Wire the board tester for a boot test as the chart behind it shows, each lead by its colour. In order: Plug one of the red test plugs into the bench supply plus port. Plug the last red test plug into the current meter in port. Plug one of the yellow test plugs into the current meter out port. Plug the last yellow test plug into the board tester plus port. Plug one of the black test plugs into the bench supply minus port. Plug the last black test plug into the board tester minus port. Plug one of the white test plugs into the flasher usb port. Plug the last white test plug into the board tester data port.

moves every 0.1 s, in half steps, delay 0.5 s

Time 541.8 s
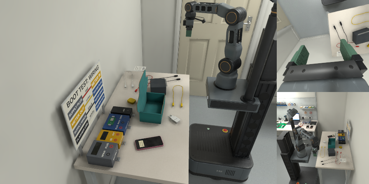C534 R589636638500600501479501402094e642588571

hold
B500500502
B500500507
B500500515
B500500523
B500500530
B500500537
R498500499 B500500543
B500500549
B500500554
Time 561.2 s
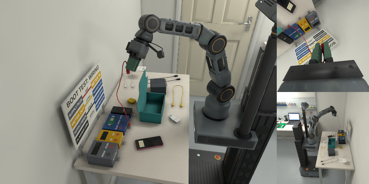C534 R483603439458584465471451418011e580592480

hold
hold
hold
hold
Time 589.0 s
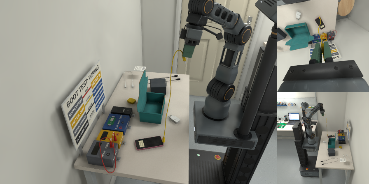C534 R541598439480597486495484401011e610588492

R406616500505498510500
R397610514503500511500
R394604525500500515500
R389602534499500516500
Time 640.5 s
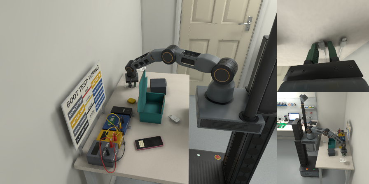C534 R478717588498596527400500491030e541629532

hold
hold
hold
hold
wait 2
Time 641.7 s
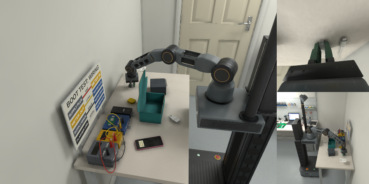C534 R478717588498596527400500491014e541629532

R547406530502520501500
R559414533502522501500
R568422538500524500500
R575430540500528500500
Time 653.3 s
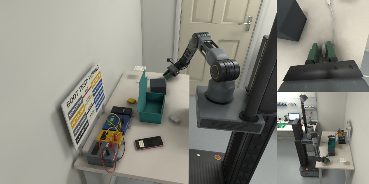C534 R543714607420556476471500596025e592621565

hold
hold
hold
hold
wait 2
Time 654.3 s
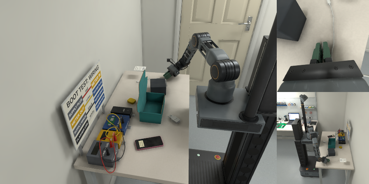C534 R543714607420556476471500596007e592621565

R524482478528486517500
R530490472531482522500
R530498470533482523500
R529502474533484523500
R524506478528486519500
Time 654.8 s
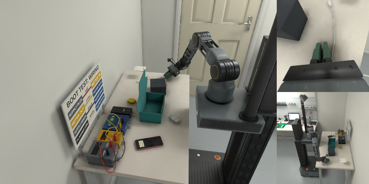C534 R544712606419554478469493595007e594618564

R517508485520492515500
R509508490513494511500
R504506495
R501502498502500501500
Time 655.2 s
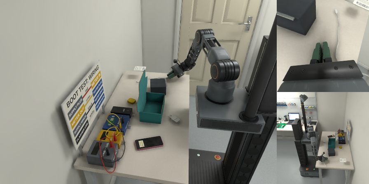C534 R551710600414546479461466585007e599616564

hold
hold
R504498495506494502500
R511494487512488502500
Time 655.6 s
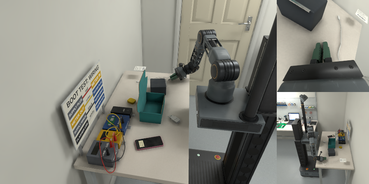C534 R554712597411540479460450577007e601618565

R516492476514482502500
R520492464516476501500
R520494458516470501500
R518496457512468502500
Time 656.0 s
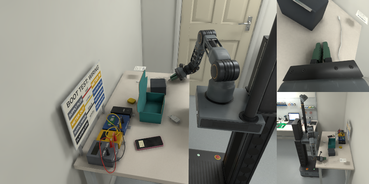C534 R554712597411540480460450577007e601617565

R516500457510468503500
R514500454508466502500
R511500453504466499500
R509500452501466496500
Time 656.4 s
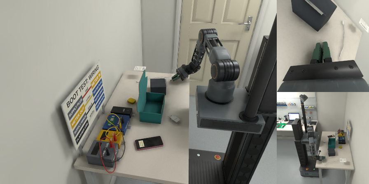C534 R557710591414542471450441563007e602614564

R507502452497466495500
R504504453494468492500
R500504460495476490500
R499502470494484492500
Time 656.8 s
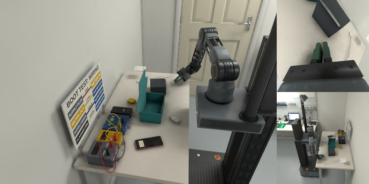C534 R561710581423543453437436545007e601613564

R499500483497490495500
hold
hold
hold
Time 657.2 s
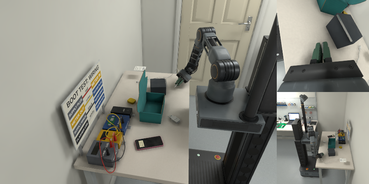C534 R562710571438545435425440530007e596612563

R497502501495502490500
R496502501488504477500
R496500501484506464500
R496500501481508454500
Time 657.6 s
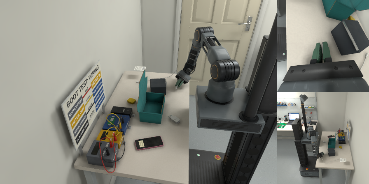C534 R562710568444546431422443526007e595612563

R495500503478508451500
R495500503478508451500
R495502503478508449500
R496506501478506449500
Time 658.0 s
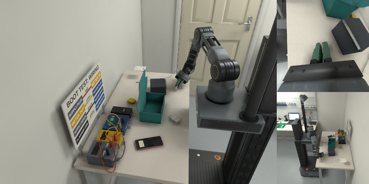C534 R561711568448548430417454531007e593612562

R496508501476506450500
R495508503478508451500
R497506503483506459500
R497504501488504471510
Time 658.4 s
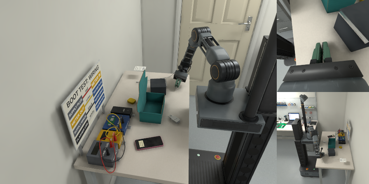C534 R560711568462553424409492541007e588612562

R500502500492504485509
hold
R500500500500500500500
R498500499501500503518
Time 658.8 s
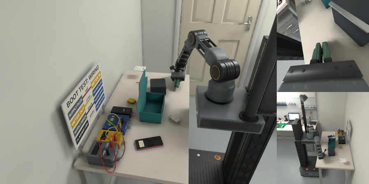C534 R559712569477551417416532543007e584618562

R500498500503498509500
R502494501504496520500
R503494499504496533500
R503494499505494544500
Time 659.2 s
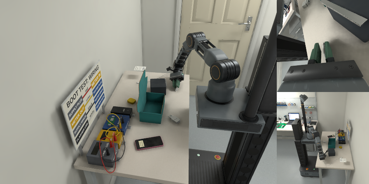C534 R559713569480549415420542543016e583620562

R503496499505492544500
R503498499503494539500
R503500499500496527500
R502500501499498516500
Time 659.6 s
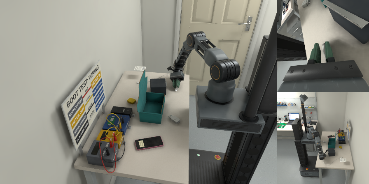C534 R559712569477549416415532542020e585619562

hold
hold
hold
R501506504505508497494
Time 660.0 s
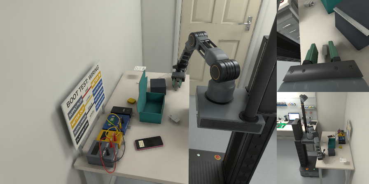C534 R560711569467543416408504539034e588620564

R502512507512514495500
R503512505
R500510500503504499500
R498508499
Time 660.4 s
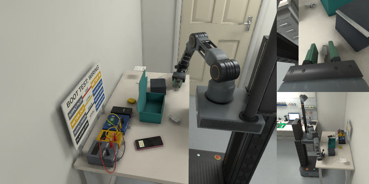C534 R560711569465541415407500538034e588621564

R500506500
hold
hold
R500500500500500500472
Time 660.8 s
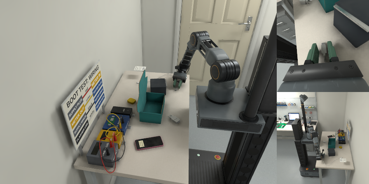C534 R560713570461546420410500544028e589620564

hold
hold
hold
hold
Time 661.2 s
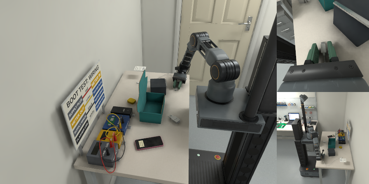C534 R560715570461546420410500544028e589620564

hold
hold
hold
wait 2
R500476506504500501500
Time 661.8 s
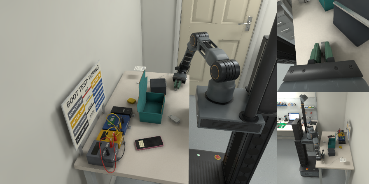C534 R560715570461546420410500544015e589620564

R499450516508500500500
R492426531519498493500
R479416546529494486500
R457422558539492483500
R437436560541490482500
R417452556541488483500
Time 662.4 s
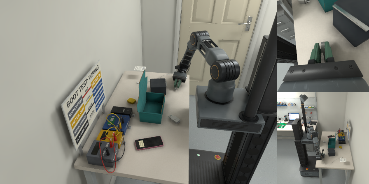C534 R560709571460548422410498544014e590615563

R403464549541488483500
R396476538538490485500
R393484527538492487500
R388490515537494489500
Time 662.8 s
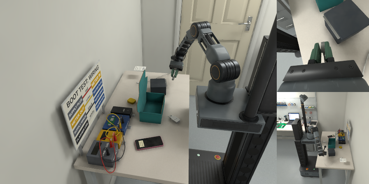C534 R552693583472571436408498539014e584600555

R386492504535496490500
R386496489532498491500
R390498478530500493500
R394502464527500494500
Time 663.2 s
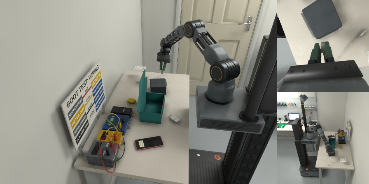C534 R530687592485590458405499531014e572598549

R397504453526500496500
R403502440525500495500
R413502431523500495500
R422506421520502496500
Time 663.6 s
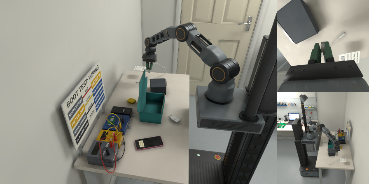C534 R505685591493598481404499528014e559601542

R431506413520502498500
R441506406518502495500
R450506398516502495500
R462508394514502494500
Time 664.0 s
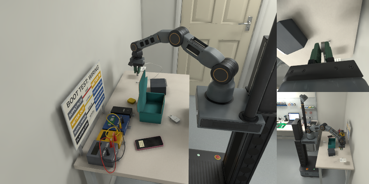C534 R484686578497600499404497528014e548603531

R473508391514500494500
R483508388516500495500
R491508388516500495500
R499508389514498494500
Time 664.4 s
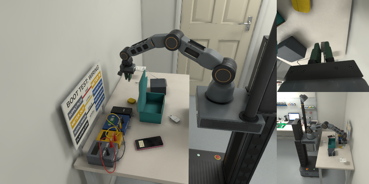C534 R470687558500599513404496529014e541603518

R506512389514496494500
R511516390514494496500
R517520392514492496500
R517526411512494495500
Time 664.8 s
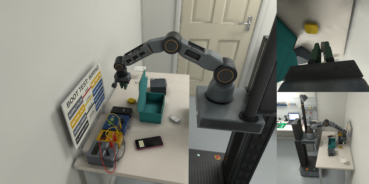C534 R466689533504597525404497529014e537601504

R515536433508496496500
R510540461504496495500
R506536481
R502520494501500498500
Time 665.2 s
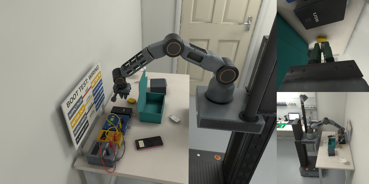C534 R468692509506593535403497524014e536599490

hold
hold
hold
hold
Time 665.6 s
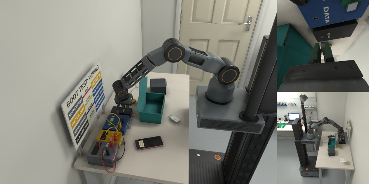C534 R470700499508592539402499521014e534603484

R499506502502500501500
R497510501503500503500
R497510501
R499508502
R500508500
R500508500
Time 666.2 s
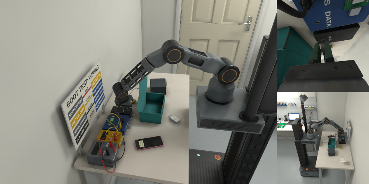C534 R471701499508591540402500521014e534604483

R500510500
R500516500
R500520500
R500526500
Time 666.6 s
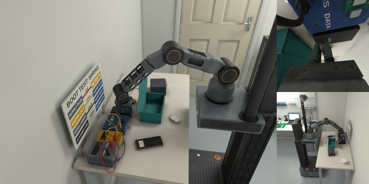C534 R470703499507591541402498521014e533605483

R502530501
R502534501
hold
hold
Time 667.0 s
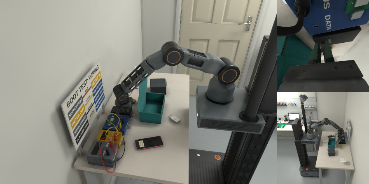C534 R470704499507591542402498522014e533606483

R502516501
R500508500
R500502500
R500498500
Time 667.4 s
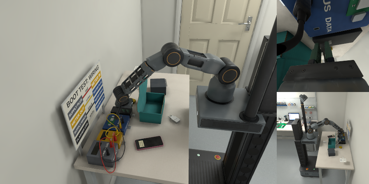C534 R470706499507590543402498521015e532608483

R500496500
hold
hold
R500496500500500500515
